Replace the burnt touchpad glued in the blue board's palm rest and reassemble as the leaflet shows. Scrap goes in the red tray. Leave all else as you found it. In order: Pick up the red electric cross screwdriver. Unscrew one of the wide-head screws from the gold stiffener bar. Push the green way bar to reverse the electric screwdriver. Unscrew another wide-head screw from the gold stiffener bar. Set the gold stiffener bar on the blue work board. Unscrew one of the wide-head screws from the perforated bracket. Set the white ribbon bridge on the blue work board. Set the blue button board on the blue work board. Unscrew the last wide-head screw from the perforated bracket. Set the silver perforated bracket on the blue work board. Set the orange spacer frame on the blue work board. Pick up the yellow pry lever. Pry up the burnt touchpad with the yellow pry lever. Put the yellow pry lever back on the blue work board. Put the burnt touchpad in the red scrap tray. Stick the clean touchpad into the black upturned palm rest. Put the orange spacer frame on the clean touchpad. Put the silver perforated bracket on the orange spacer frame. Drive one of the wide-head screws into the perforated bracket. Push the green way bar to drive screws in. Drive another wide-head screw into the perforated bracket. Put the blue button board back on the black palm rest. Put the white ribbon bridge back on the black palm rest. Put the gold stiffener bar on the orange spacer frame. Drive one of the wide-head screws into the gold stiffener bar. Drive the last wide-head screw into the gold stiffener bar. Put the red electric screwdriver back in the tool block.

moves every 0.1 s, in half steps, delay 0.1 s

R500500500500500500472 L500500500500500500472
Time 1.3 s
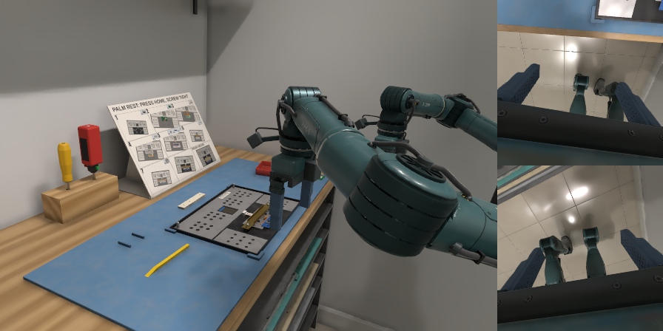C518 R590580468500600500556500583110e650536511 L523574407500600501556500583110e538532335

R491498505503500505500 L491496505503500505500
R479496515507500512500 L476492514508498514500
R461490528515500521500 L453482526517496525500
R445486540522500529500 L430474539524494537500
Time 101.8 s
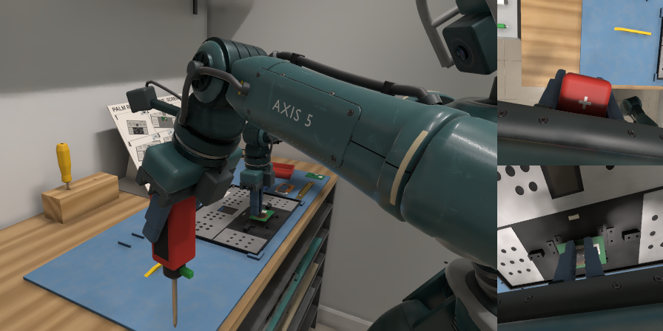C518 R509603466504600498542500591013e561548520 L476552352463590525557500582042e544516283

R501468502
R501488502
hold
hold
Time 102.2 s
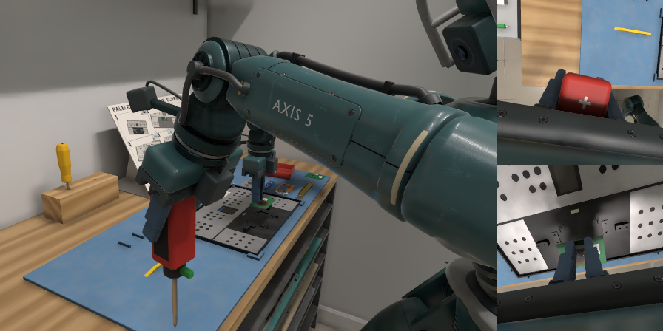C518 R509596466501600500542500591013e561545520 L476552352463590525557500582042e544516283

hold
B500498495
B499492483
B497484466
R500500504498500501500 B495477451
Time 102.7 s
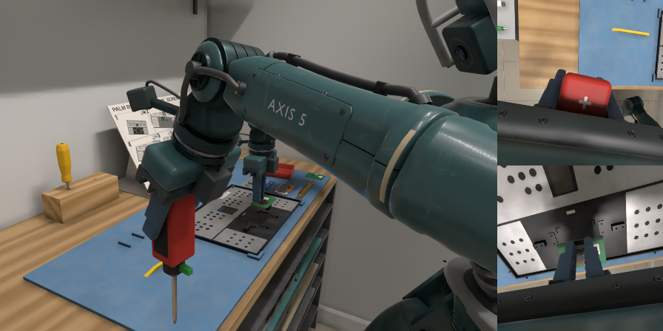C518 R511596469501600500544500590013e564545522 L475552355464589526558500581042e542516285

B494472439
B494469434
R502500499 B494469434
B494472440
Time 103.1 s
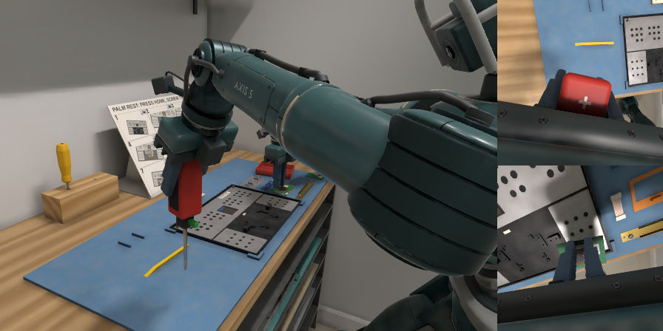C518 R531596499500600499560501580013e598545543 L474552395469590532573500568042e524516317

B495478451
B497485466
B499493484
hold
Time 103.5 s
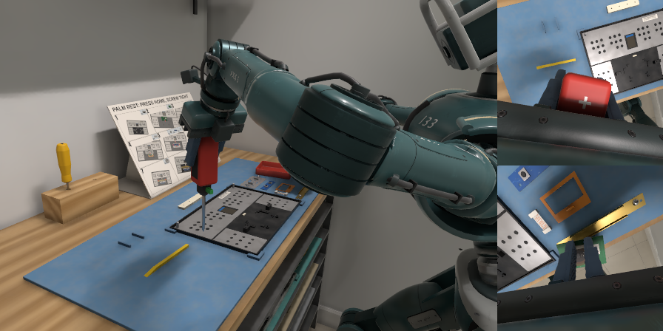C518 R548596517500600499570501571013e616545551 L478552421474590536581500558042e518516333

hold
hold
hold
hold
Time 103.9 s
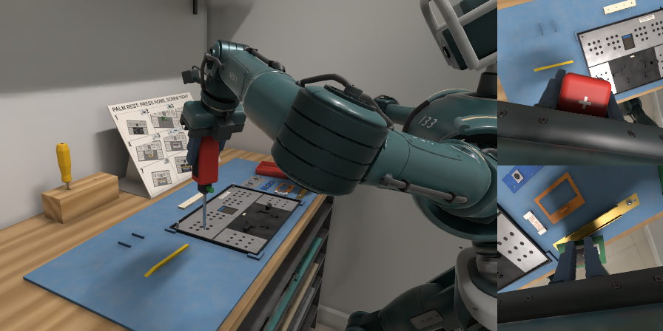C518 R548596517500600499570500571013e615545550 L477552421474589536581500558042e519516333

hold
R494500517500512500500
R486500539500526500500
R473498565500542500500
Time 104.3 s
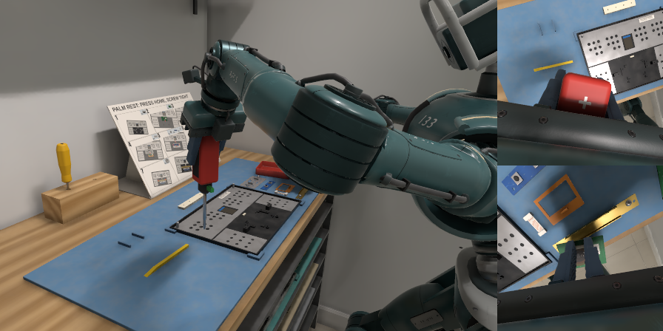C518 R547596518500600499572500569013e615545550 L478552421474590536581500558042e518516333

R462498585500558500500
R455498601500568500500
R453498609501574502500
R452498612503576501500
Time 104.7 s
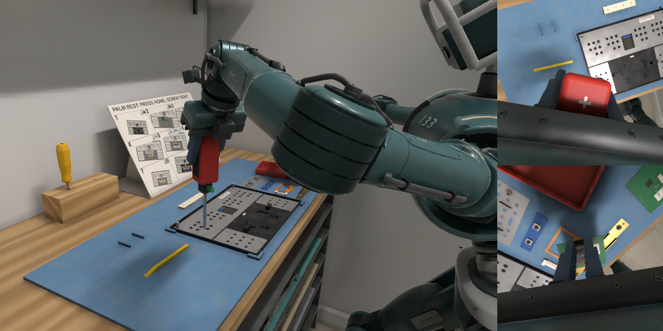C518 R540595535501600498594500535013e613545550 L478552421474590536581500558042e518516333

R455500608503572501500
R463504587503558501500
R473508565503542501500
R484514535503524501500
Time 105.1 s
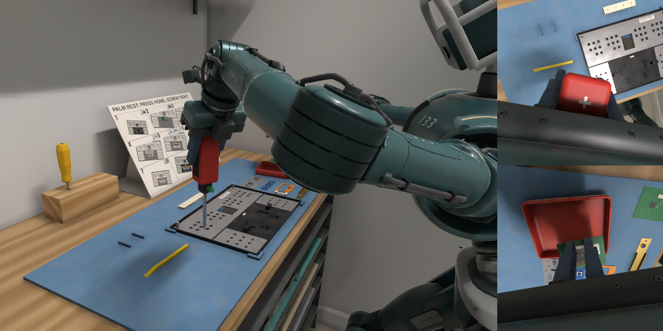C518 R529596559500600499598500481013e602545547 L478552421474590536581500558042e519516333

R494518513
hold
R500504500500500500500
hold
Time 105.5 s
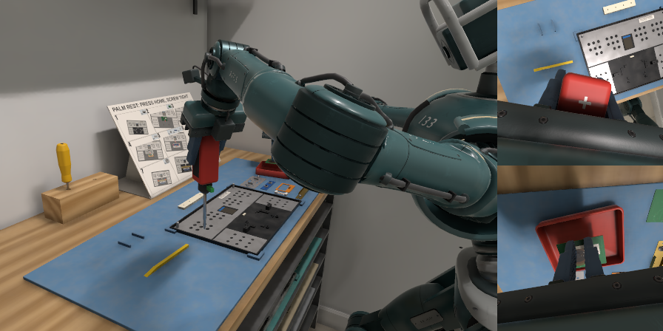C518 R528599562500600500597500474013e601546546 L478552421474590536581500558042e518516333

hold
R501514497
R502530496
R501540497
R500538500
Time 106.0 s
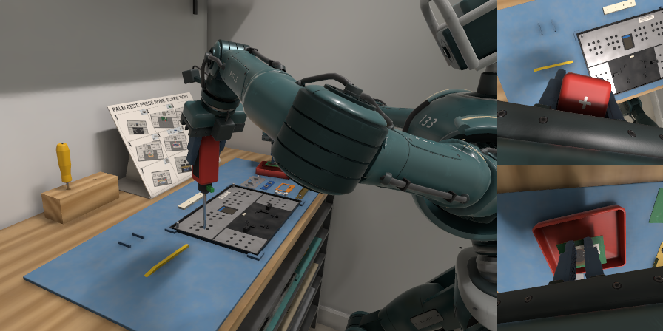C518 R528603562500600500597500474013e602548546 L478552421474590536581500558042e518516333

R500530500
R500518500500500500511
R500508500
hold
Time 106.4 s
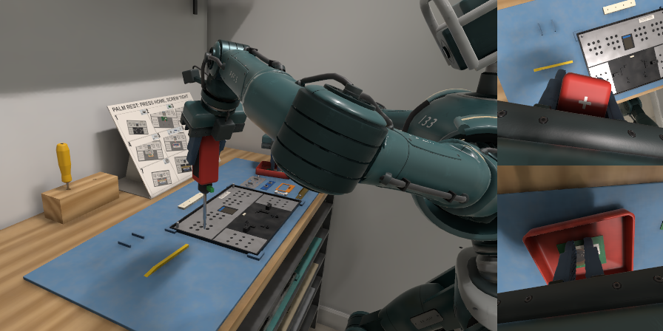C518 R528608562500600500597500474017e601550546 L478552421474590536581500558042e518516333

hold
hold
hold
R500484500
R504466500
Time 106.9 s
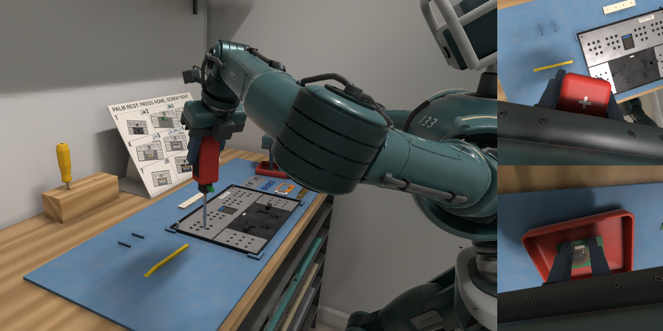C518 R528608562500600500597500474024e601549546 L478552421474590536581500558042e518516333

R526450496500504500500
R554448493500508500500
R584464490498514501500
R606486486498518501500
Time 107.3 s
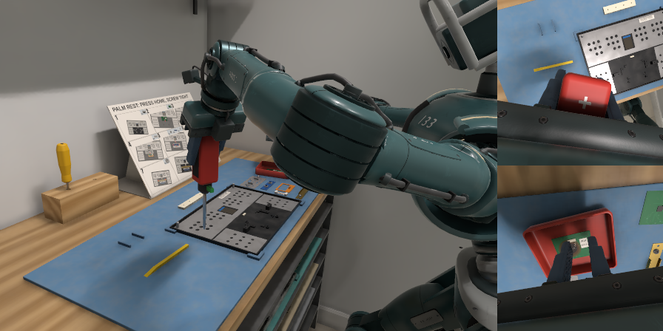C518 R536598561500600500595500470024e613546550 L478552421474590536581500558042e518516333

R616498485500518500500
R614500484499518498500
R590504486499514498500
R562512491499510498500
